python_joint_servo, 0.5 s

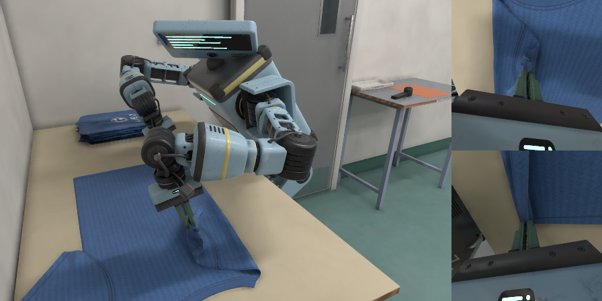R joints 136 12 -103 108 -57 77 -6, 339 3 53, -40 -2 -92, 91 5 -40, 4. L joints 115 77 -72 95 91 -114 -78, 428 519 90, -26 3 -96, 96 -9 -26, 4. Torso joints 295. Base. Camera 607 1160 572, -36 -84 -41, -92 40 0
right.servo_j([2.378, 0.214, -1.805, 1.878, -1.003, 1.347, -0.101])
right.gripper.move(0.004)
left.servo_j([2.000, 1.351, -1.250, 1.650, 1.594, -1.994, -1.357])
left.gripper.move(0.004)
torso.move(0.295)
base.move(0.000, 0.000, 0.000)

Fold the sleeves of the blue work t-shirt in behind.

right.servo_j([2.303, 0.199, -1.807, 1.736, -0.938, 1.427, -0.216])
right.gripper.move(0.000)
left.servo_j([1.987, 1.265, -1.344, 1.597, 1.494, -1.991, -1.602])
left.gripper.move(0.005)
torso.move(0.293)
